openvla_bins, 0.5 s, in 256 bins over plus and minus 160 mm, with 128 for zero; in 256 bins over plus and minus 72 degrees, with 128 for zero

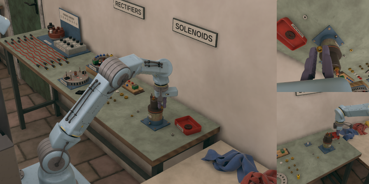R 106 64 1815, 1 88 47, -99 8 -12, 13. Camera 1080, -1 -88 -48

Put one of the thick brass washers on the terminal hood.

123 87 144 127 91 108 29
